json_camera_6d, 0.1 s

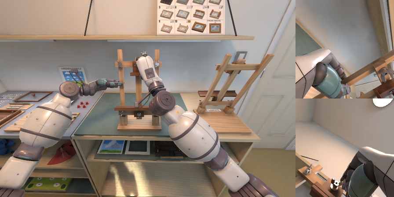R -31 -182 582, -18 -52 83, -22 -80 -55, 0, tips 30 55 100, 26 62 154, 9 55 93. L -159 -85 685, 100 0 0, -1 26 -97, 1, tips 22 -43 153, 24 -73 155, 9 -56 78. Base. Head 0 30. Camera 1392, 0 -87 -50
{"right": {"position": [-0.031, -0.182, 0.582], "rotation": [-0.959, 0.283, -0.025, -0.223, -0.803, -0.553], "gripper": 0.000, "thumb": [0.030, 0.055, 0.100], "index": [0.026, 0.062, 0.154], "middle": [0.009, 0.055, 0.093]}, "left": {"position": [-0.159, -0.085, 0.685], "rotation": [0.001, -0.967, -0.256, -0.005, 0.256, -0.967], "gripper": 0.001, "thumb": [0.022, -0.043, 0.153], "index": [0.024, -0.073, 0.155], "middle": [0.009, -0.056, 0.078]}, "base": [0.000, 0.000, 0.000], "head": [0.001, 0.525]}

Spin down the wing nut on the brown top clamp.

{"right": {"position": [-0.024, -0.169, 0.586], "rotation": [-0.959, 0.283, -0.024, -0.223, -0.803, -0.553], "gripper": 0.000, "thumb": [0.031, 0.055, 0.100], "index": [0.026, 0.060, 0.154], "middle": [0.009, 0.054, 0.093]}, "left": {"position": [-0.159, -0.085, 0.685], "rotation": [0.001, -0.967, -0.256, -0.006, 0.256, -0.967], "gripper": 0.000, "thumb": [0.025, -0.065, 0.145], "index": [0.028, -0.050, 0.146], "middle": [0.009, -0.056, 0.078]}, "base": [0.000, 0.000, 0.000], "head": [0.001, 0.525]}
